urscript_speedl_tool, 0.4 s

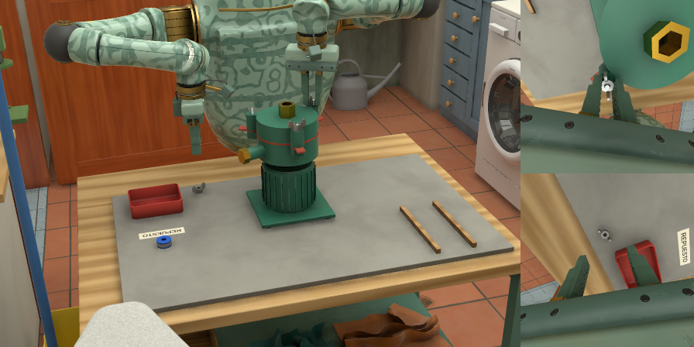R -178 692 1553, 0 100 1, 7 0 -100, 54. L 93 580 1525, -1 100 0, -97 -1 22, 16. Base. Camera 836, -2 45 89, 100 4 0

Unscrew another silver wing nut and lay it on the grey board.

speedl(in_tool([0.025, 0.048, -0.159, 0.00, 0.00, 2.09]), a=5) # right
rq_move(130) # right
speedl(in_tool([0.000, 0.000, 0.000, 0.02, 0.00, -2.23]), a=5) # left
rq_move(255) # left
set_base([0.000, 0.000, 0.000])
